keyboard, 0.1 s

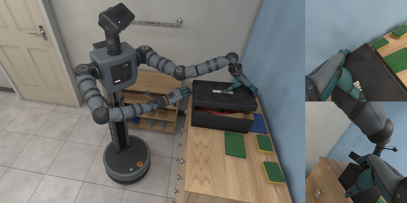R 172 739 819, 59 70 40, 60 -72 36, 96, tips 15 -12 123, 21 106 124, 4 106 125, -12 106 122, -29 106 101. L 467 684 772, -12 99 -11, -98 -10 15, 96, tips 15 36 106, 21 -130 106, 4 -130 108, -12 -131 104, -31 -125 83. Camera 855, 0 69 73, 100 -1 0

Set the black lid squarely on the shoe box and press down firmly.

R> d1 f2 s6 L> d1 f2 s8
